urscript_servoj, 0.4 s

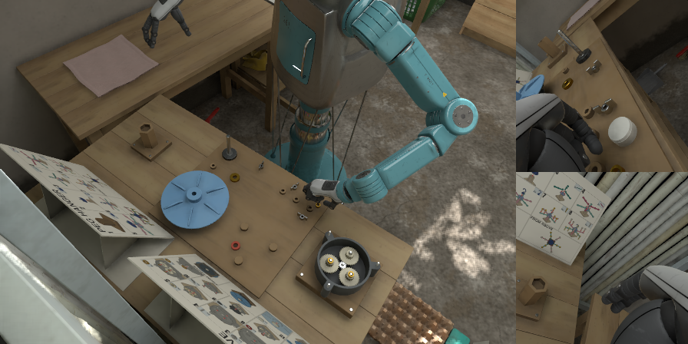R joints 123 44 -110 124 68 -72 84, 476 -158 311, 0 0 -100, 100 0 0, 96, tips 15 -12 123, 21 106 124, 4 106 125. L joints -35 50 25 106 93 -61 -72, 272 412 29, 2 -4 -100, -57 82 -4, 13, tips 17 -27 107, 17 -66 108, 7 -44 74. Torso joints 333. Camera 709 821 973, -28 -51 -81, -88 48 1
servoj([2.1519, 0.7710, -1.9218, 2.1609, 1.1917, -1.2601, 1.4719]) # right
rq_move(0) # right
set_thumb([0.015, -0.012, 0.123]) # right
set_index([0.021, 0.106, 0.124]) # right
set_middle([0.004, 0.106, 0.125]) # right
servoj([-0.6164, 0.8643, 0.4299, 1.8550, 1.6199, -1.0609, -1.2631]) # left
rq_move(222) # left
set_thumb([0.017, -0.027, 0.107]) # left
set_index([0.017, -0.066, 0.108]) # left
set_middle([0.007, -0.044, 0.074]) # left
set_torso([0.333])

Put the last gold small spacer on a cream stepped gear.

servoj([-0.5953, 0.8605, 0.4032, 1.8283, 1.6155, -1.0543, -1.2839]) # left
rq_move(223) # left
set_thumb([0.018, -0.028, 0.107]) # left
set_middle([0.007, -0.043, 0.073]) # left
